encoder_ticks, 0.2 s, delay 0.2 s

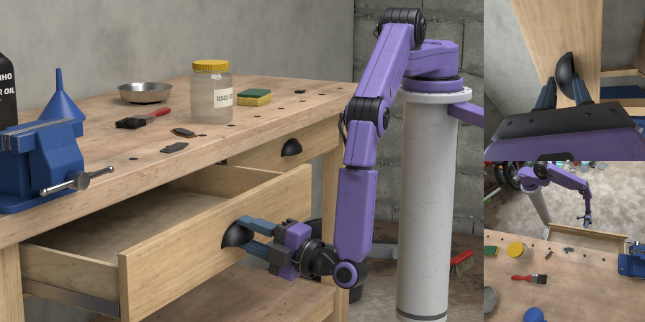R joints -35 -18 111 57 97 -101 -102, 465 201 770, 69 -71 17, 12 -12 -99, 33. Camera 796 1564 1266, -23 -94 -25, -97 24 -1
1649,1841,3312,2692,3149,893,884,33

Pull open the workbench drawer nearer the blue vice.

1640,1777,3318,2664,3210,870,864,0
